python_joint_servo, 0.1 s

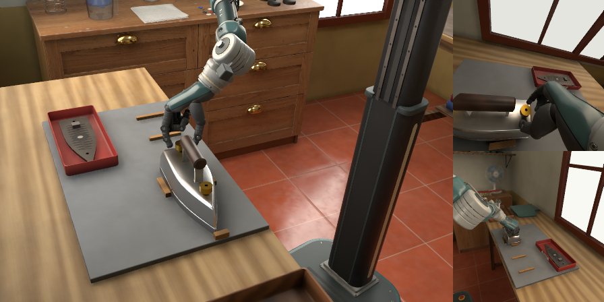R joints 29 45 -74 104 -1 -68 118, 479 -138 94, 19 25 -95, 80 -59 0, 22, tips 14 21 124, 15 73 126, 6 43 71, -10 41 61, -22 39 56. Torso joints 900. Base. Camera 946 622 669, -51 -66 -55, -81 59 5
arm.servo_j([0.507, 0.780, -1.286, 1.822, -0.024, -1.183, 2.061])
arm.gripper.move(0.022)
arm.move_thumb(0.014, 0.021, 0.124)
arm.move_index(0.015, 0.073, 0.126)
arm.move_middle(0.006, 0.043, 0.071)
arm.move_ring(-0.010, 0.041, 0.061)
arm.move_little(-0.022, 0.039, 0.056)
torso.move(0.900)
base.move(0.000, 0.000, 0.000)

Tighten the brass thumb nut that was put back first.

arm.servo_j([0.540, 0.820, -1.328, 1.821, -0.005, -1.076, 2.005])
arm.gripper.move(0.023)
arm.move_thumb(0.014, 0.020, 0.124)
arm.move_middle(0.006, 0.043, 0.073)
arm.move_ring(-0.010, 0.040, 0.066)
arm.move_little(-0.021, 0.039, 0.059)
torso.move(0.902)
